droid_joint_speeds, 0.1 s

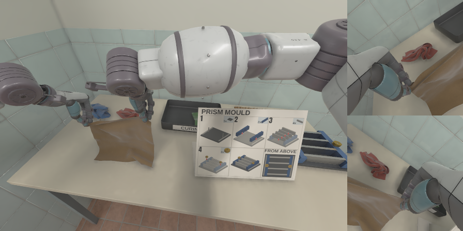R joints 125 14 -94 115 62 -92 102, 608 161 241, -1 0 -100, 100 -2 -1, 0, tips 20 49 154, 25 67 156, 5 61 153. L joints 99 88 -73 127 65 -63 44, 601 416 202, -1 0 -100, -100 1 1, 0, tips 21 -46 154, 30 -65 155, 6 -60 154. Torso joints 460. Base. Head 6 40. Camera 211 8 588, 76 7 -64, 10 -100 0

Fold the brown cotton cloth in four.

[-0.10, 0.01, -0.07, -0.17, -0.13, 0.13, -0.13, 1.00, 0.000, 0.000, 0.000, 0.000, 0.000, 0.000, 0.000, 0.000, 0.000, -0.07, -0.14, -0.03, -0.15, -0.10, 0.06, 0.01, 1.00, 0.000, 0.000, 0.000, 0.000, 0.000, 0.000, 0.000, 0.000, 0.000, 0.000, 0.000, 0.000, 0.00, 0.00, 0.00]
